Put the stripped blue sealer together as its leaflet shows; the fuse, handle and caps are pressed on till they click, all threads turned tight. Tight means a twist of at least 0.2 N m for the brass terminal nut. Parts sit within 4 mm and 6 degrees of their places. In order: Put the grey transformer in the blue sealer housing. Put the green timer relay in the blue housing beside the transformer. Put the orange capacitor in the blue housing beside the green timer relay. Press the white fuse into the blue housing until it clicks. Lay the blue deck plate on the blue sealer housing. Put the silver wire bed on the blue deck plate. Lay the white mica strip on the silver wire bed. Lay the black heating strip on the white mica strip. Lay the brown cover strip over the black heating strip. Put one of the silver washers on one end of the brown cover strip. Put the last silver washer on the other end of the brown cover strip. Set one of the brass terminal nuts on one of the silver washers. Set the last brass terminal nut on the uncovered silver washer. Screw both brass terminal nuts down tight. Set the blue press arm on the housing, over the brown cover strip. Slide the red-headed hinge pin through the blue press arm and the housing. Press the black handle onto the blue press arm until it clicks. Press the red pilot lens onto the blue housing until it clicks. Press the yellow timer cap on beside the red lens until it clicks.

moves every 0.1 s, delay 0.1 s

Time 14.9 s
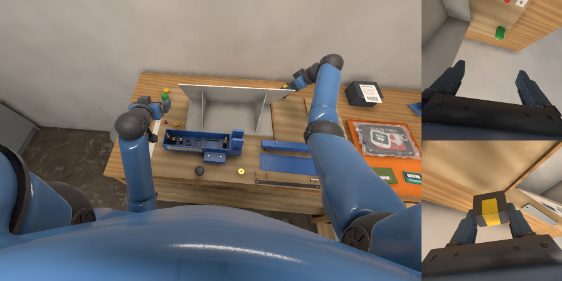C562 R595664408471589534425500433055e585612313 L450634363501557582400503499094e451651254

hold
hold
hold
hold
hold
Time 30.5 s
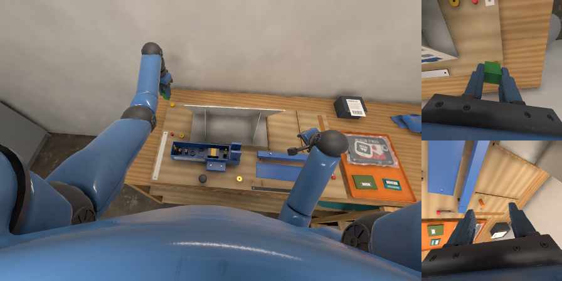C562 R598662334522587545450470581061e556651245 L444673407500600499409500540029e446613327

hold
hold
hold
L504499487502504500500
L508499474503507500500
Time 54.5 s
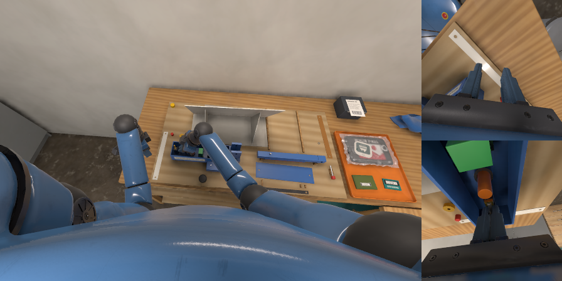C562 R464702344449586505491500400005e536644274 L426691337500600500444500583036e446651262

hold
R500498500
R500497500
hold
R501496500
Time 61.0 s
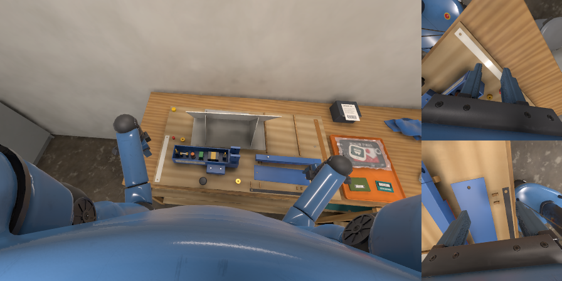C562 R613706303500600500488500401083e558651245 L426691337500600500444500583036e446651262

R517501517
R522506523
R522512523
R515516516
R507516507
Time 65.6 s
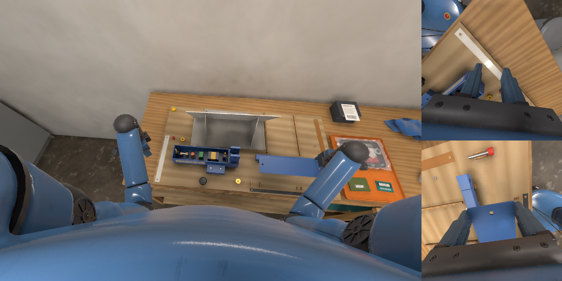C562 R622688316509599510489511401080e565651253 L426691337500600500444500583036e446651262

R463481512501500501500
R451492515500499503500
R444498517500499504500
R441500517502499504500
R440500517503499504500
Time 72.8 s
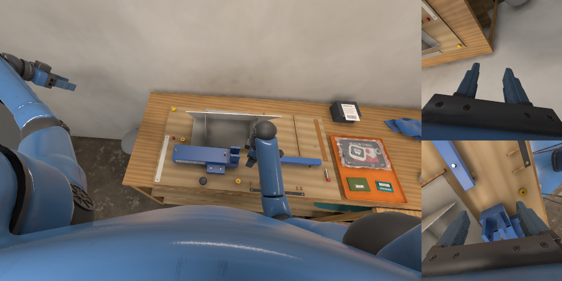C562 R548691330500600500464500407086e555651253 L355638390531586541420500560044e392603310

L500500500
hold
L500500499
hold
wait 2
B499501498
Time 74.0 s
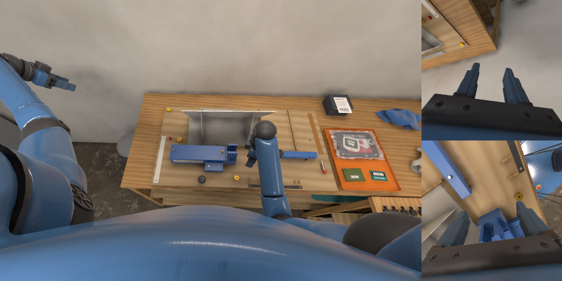C562 R548691330500600500464500407086e555651254 L355638389531586541420500560044e391604309

B481520447
B479522441
B476524435
B475526430
B474528426
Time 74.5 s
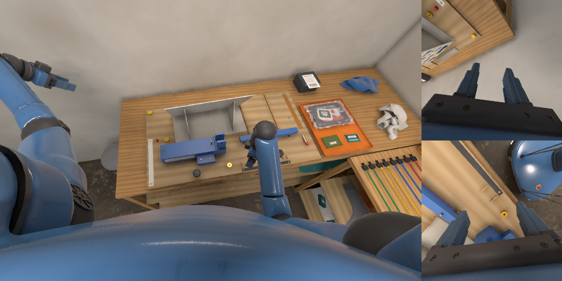C562 R548691330500600500464500407086e556651255 L355638389531586541420500560044e391604308

B473529424
B472530421
B472530420
B472530421
B472529423
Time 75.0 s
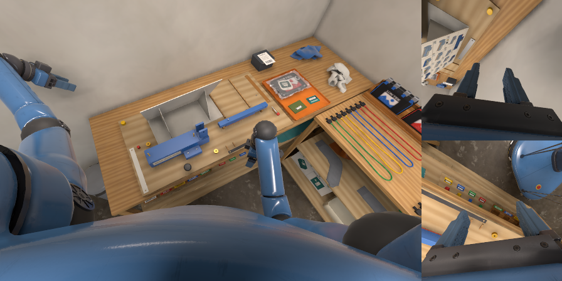C562 R548691330500600500464500407086e556651256 L355638390531586541420500560044e391604308

B473528425
B475527428
B476525433
B478523439
B480520445
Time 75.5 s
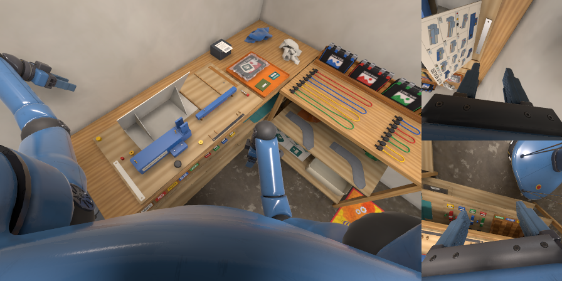C562 R548691330500600500464500407086e556651255 L355638390531586541420500560044e391604309

B483517452
B486514461
B489511469
L501500501 B492508478
B495505487
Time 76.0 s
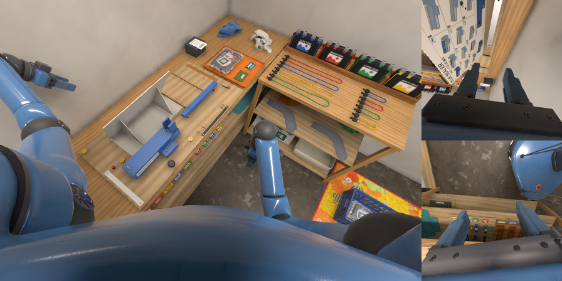C562 R548691330500600500464500407086e555651254 L355638390531586541420500560044e392604310

hold
hold
hold
hold
hold
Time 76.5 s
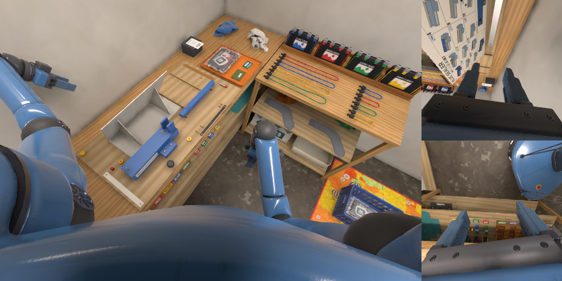C562 R548691330500600500464500407086e555651253 L355638389531586541420500560044e392604310

hold
hold
R500501500 L500501500
R500505500e500505500 L500505500e500505500
R500510500e500511500 L500510500e500511500
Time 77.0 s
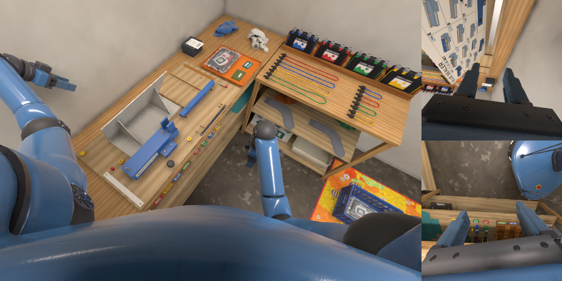C562 R548692330500600500464500407086e555651253 L355638390531586541420500560044e392603310

R500515500e500516500 L500515500e500516500
R500519500e500519500 L500518500e500519500
R500522500e500521499 L500522500e500521500
R500526499e500521499 L500526500e501523499
R500524499e500521499 L500524500e501522500
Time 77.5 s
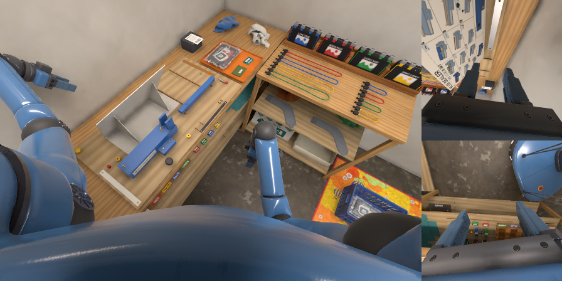C562 R548692330500600500464500407086e555650253 L355639390531586541420500560044e392603310

R500521500e500521500 L500521500e500521500
R500520500e500521500 L500520500e500521500
R500521500e500521500 L500520499e500521500
R500521500e500520500 L500520499e500521500
R500519500e500520500 L500519500e500520500
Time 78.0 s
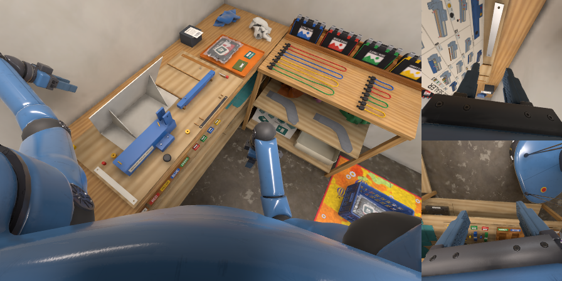C562 R548693330500600500464500407086e555650252 L355640389531586541420500560044e392603310

R501519500e500520500 L500520500e500520500
R501519500e500520500 L501519500e500520500
R500519499e500520500 L501518500e500520500
R500519499e500520500 L500519500e500520500
R500520500e500520500 L500521500e500520500
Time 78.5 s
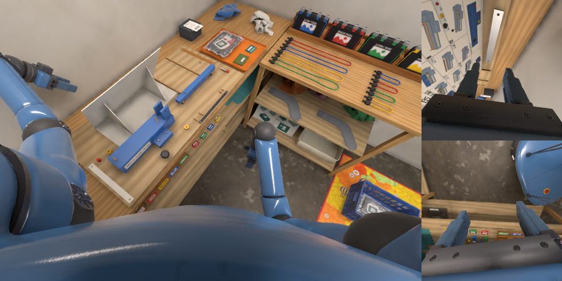C562 R548693330500600500464500407086e555650252 L355639390531586541420500560044e392603310

R500519500e500520500 L500519500e500520500
R500519500e500520500 L500519500e500520500
R500519500e500520500 L500519500e500520500
R500520500e500520500 L500520499e500520500
R500519500e500520500 L500519499e500520500
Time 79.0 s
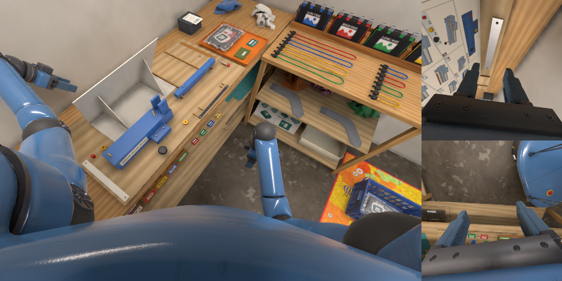C562 R548693330500600500464500407086e555650252 L355640390531586541420500560044e392603310

R500520500e500520500 L500519500e500520500
R500520500e500520500 L500519500e500520500
R500520499e500520500 L500519500e500520500
R500518499e500520500 L500518500e500520500
R500514500e500520501 L500514500e499519501
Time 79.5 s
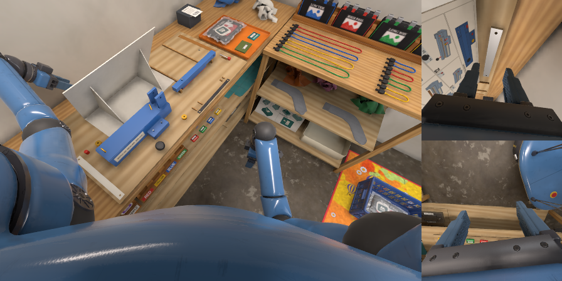C562 R548693330500600500464500407086e555650252 L355639390531586541420500560044e392603310

R500509500e500514502 L500509500e499513501
Re500506501
L500501499
hold
hold
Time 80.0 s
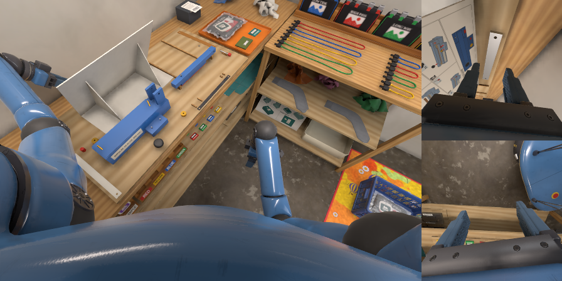C562 R548691330500600500464500407086e555651253 L355638389531586541420500560044e392603310

R500501500
hold
L501506501
L502515501
L502523502
L502528502
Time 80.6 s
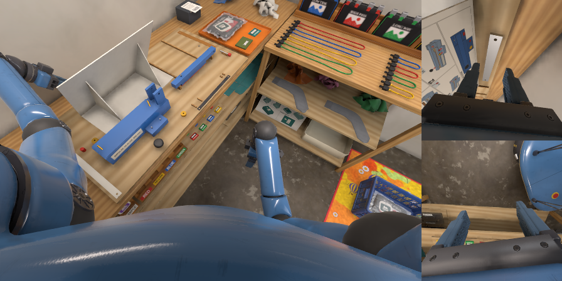C562 R548691330500600500464500407086e555651253 L355641390531586541420500560044e392604310

L501525502
L501519502
L501511501
L501504500
hold
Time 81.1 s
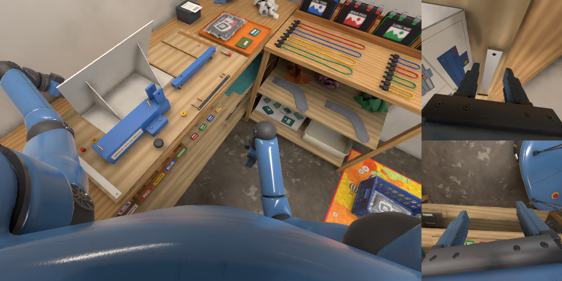C562 R548691330500600500464500407086e555651253 L356653391531586541420500560044e393606309

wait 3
L501499500
hold
hold
L503511504
L505521508500501500500
L504523507
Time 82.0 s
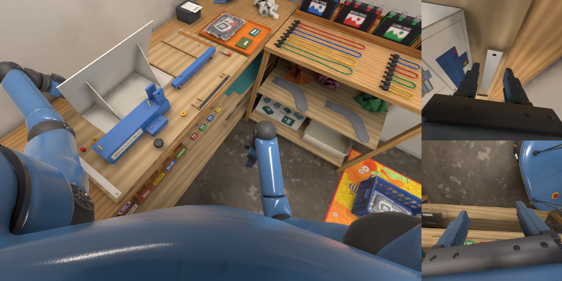C562 R548691330500600500464500407086e555651253 L356654392531586541420500560044e394606310

L502519504
L501510501
L500503499
hold
L500499499500500500460
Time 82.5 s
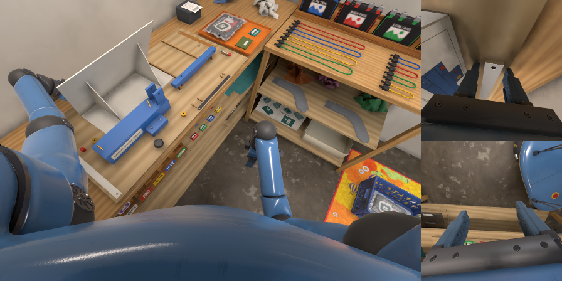C562 R548691330500600500464500407086e555651253 L358663394532586541421500561044e394604312

L500499500500500500460
L500500500500500500460
hold
L500499500500500500470
hold
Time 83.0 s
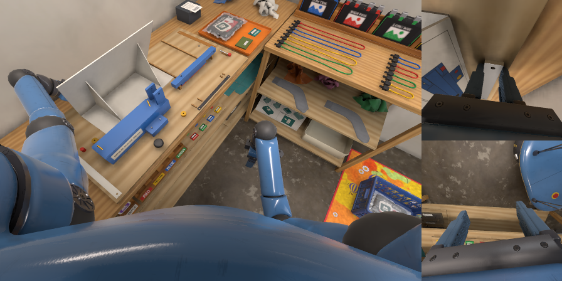C562 R548691330500600500464500407086e555651253 L358663393532586541421500561030e394604311

L499499498
L493499491500499500500
L487498483
L484498477500499500500
L484498475501499500500
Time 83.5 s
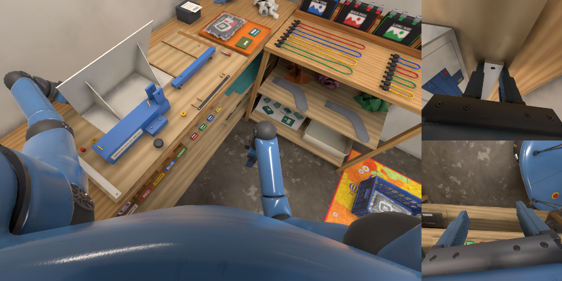C562 R548691330500600500464500407086e555651252 L355662390531586541420500560029e393606309

L485499475501498500500
L486499475500497500500
L487499475500497499500
L487499473501497499500
L488499473501495500500
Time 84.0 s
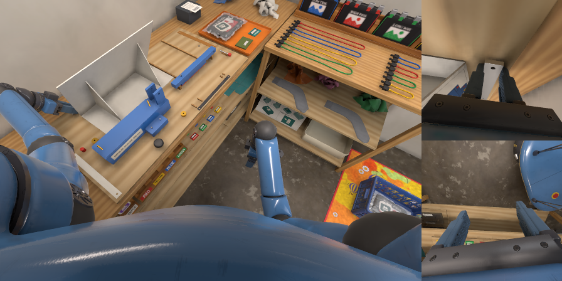C562 R548691330500600500464500407086e555651253 L346662376529586542418500557029e391613300

L491499472500494500500
L493499472500494499500
L495499473501494499500
L498500477501494500500
L499502482500494500514
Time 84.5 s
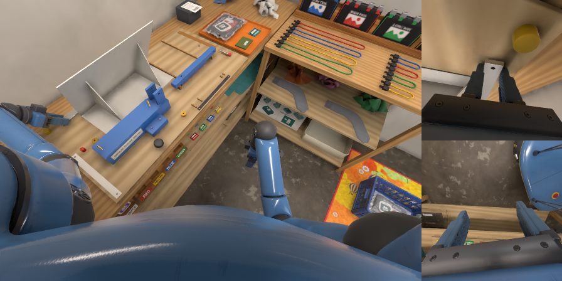C562 R548691330500600500464500407086e555651253 L341662361524586545412500548029e393622290

L500501490
hold
hold
hold
hold
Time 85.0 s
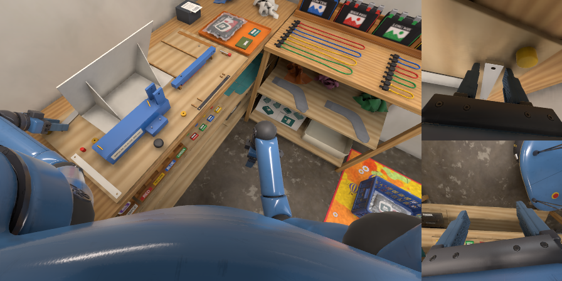C562 R548691330500600500464500407086e555651253 L341662356522586546410500543043e395626287

hold
L500488500
L501476500
L502472504495500502500
L504475509489500505500
L507483515481500509500
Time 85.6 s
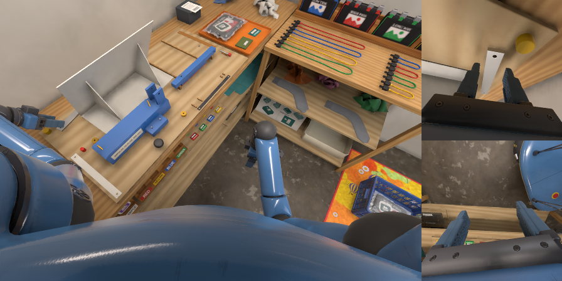C562 R548691330500600500464500407086e555651253 L341654356521587544410500543043e394624289

L509491520475500512500
L510496520475500512500
L508499516479500510500
L504506509487500506500
L501511503494500503500
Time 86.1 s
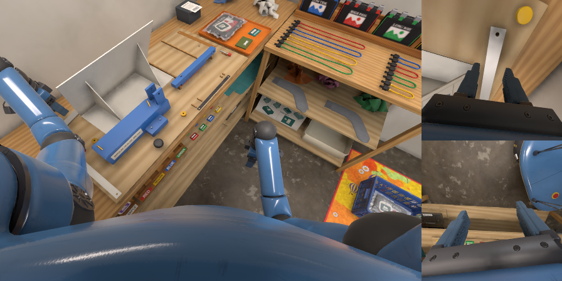C562 R548691330500600500464500407086e555651252 L346650365503600505410500543043e397613306

L500509500
hold
hold
hold
L500512500
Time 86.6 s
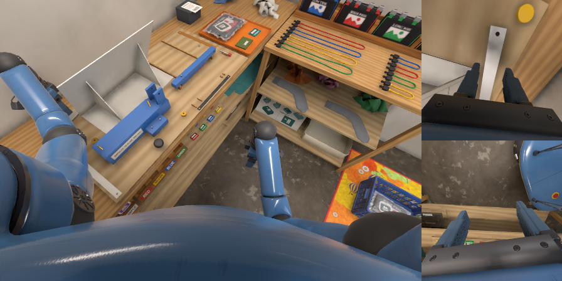C562 R548691330500600500464500407086e555651253 L346653367500600500410500543043e398612309

L500524500
L501526500
L501521500
L501512500
L500503500
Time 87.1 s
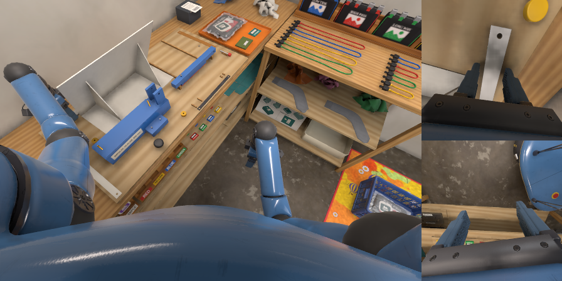C562 R548691330500600500464500407086e555651253 L346663367500600500410500543043e399614308

hold
L500499499500499500460
L500499500500499500460
L500500500500500500460
L500500500500500500461
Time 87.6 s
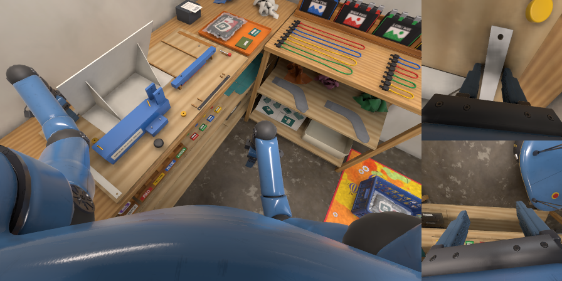C562 R548691330500600500464500407086e555651253 L346664367500600500409500542032e399614308

hold
hold
hold
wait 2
L500486500
L500472500
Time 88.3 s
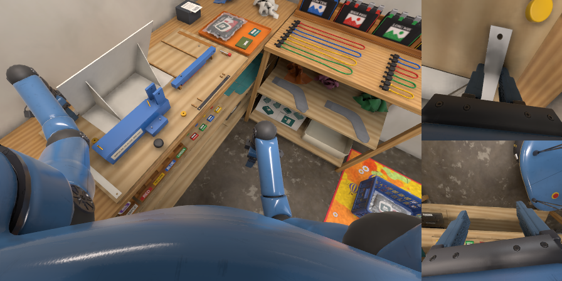C562 R548691330500600500464500407086e555651253 L346664367500600500409500542029e399614308

L500467500
L501472499
L500484500
hold
L500499500
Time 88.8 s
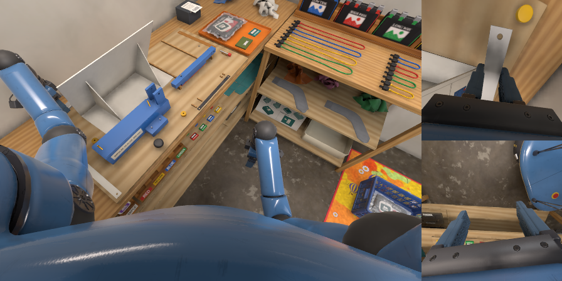C562 R548691330500600500464500407086e555651253 L346651367500600500409500542029e398612309

hold
hold
R501497500 L500497499
R500493500e500493500 L500492500e500494499
R500488500e500487500 L500487500501500500500e500488499
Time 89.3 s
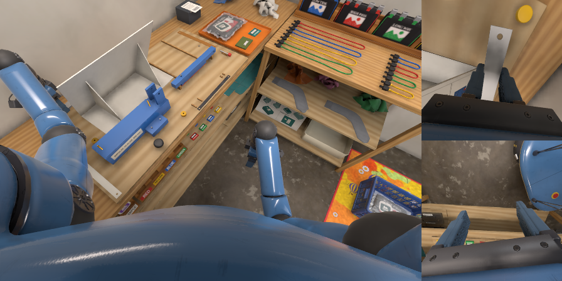C562 R548691330500600500464500407086e555651253 L346651366500600500409500542029e398612309

R500484499e500482499 L500483500e501483499
R500480499e500480500 L501479499e500481500
R500476500e500479501 L501474500e500478501
R501474500e500479501 L500473500e499478501
R501476500e500479501 L500476500e499478500
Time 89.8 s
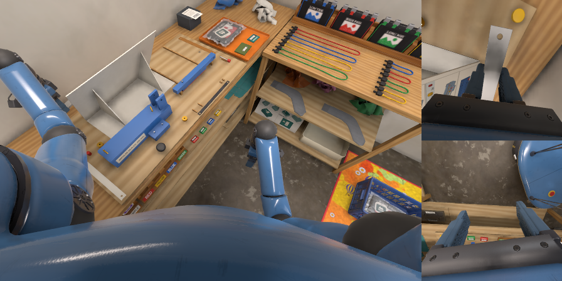C562 R548690330500600500464500407086e555652253 L346650367500600500409500542029e398613309

R500478500e500479500 L500478500e500479500
R500479499e500479500 L500479500e500479500
R500479499e500479500 L500478500e500479500
R500479500e500479500 L500478500e500479500
R500480500e500479500 L500479500e500480500
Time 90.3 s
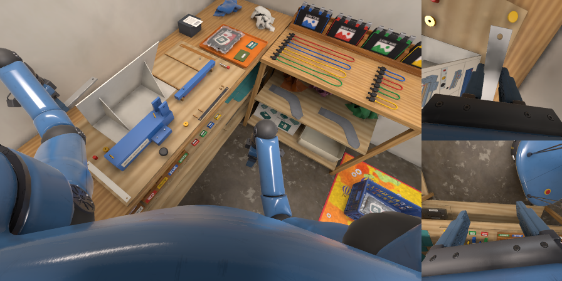C562 R548689330500600500464500407086e555652253 L346649367500600500409500542029e398613309

R500480500e500480500 L501479499e500480500
R500481499e500480500 L501480499e500481500
R500479499e500480500 L500478500e500480500
R500480500e500480500 L500479500e500480500
R500480500e500480500 L500479500e500480500
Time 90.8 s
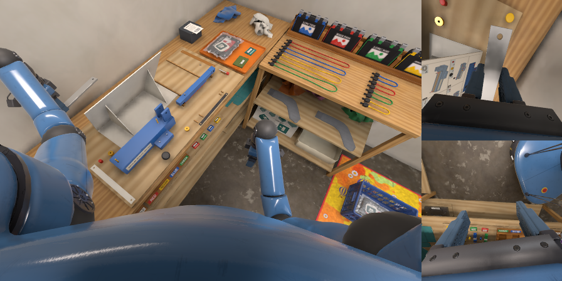C562 R548689330500600500464500407086e555652253 L346649367500600500409500542029e398613309

R501480500e500480500 L500479500e500480500
R501479500e500480500 L500478500e500480500
R500480500e500480500 L501479499e500480500
R500480499e500480500 L501479499e500480500
R500480499e500480500 L500480500e500480500
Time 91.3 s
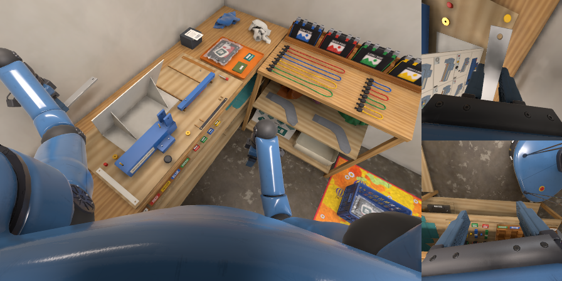C562 R548690330500600500464500407086e555652253 L346649366500600500409500542029e398613309

R500481500e500480500 L500480500e500480500
R500481500e500480500 L500480500e500480500
R500480500e500480500 L500480500e500480500
R501483499e500480499 L500482500e500481500
R501487499e500482498 L501486499e501483499
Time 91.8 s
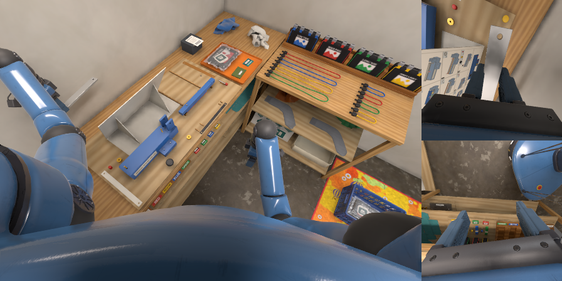C562 R548690330500600500464500407086e555652253 L346650367500600500409500542029e398613309

R500492499e500489499 L501492499e501490499
hold
hold
hold
hold
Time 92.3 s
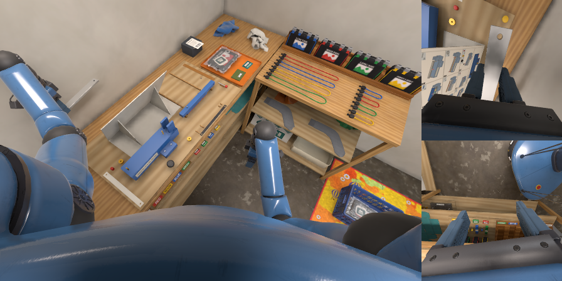C562 R548691330500600500464500407086e555651253 L346651367500600500409500542029e398612309

hold
L511499493504501503500
L522500486509501506500
L529502480511501508500
L532502478511501509500
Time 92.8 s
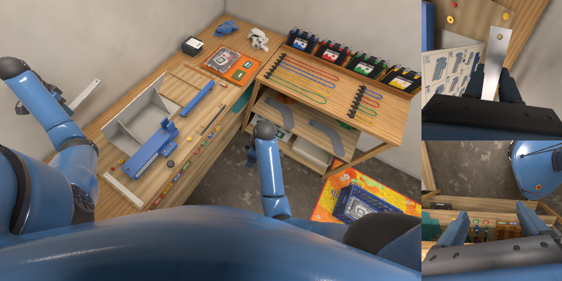C562 R548691330500600500464500407086e555651252 L352652363493599509410490543029e404621304

L535502476512502510500
L540501473514502511500
L545500470514502511500
L548497468513503509500
L550495467512503508500
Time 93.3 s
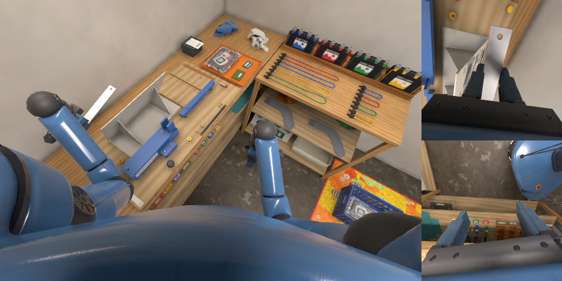C562 R548691330500600500464500407086e555651252 L374652348475591533416462540029e426644280

L551496466510503506500
L551500467507504503500
L549512470500505498500
L546526475493505494500
L537540483488504491500
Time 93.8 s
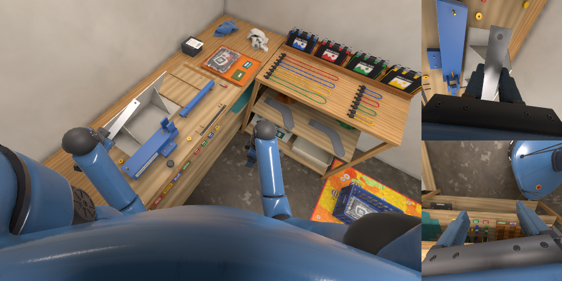C562 R548691330500600500464500407086e555651253 L401655331473586544422454542029e449651252

L527550492486504490500
L517557501485503490500
L510560507484502491500
L506558508484502492500
L505551506486502493500
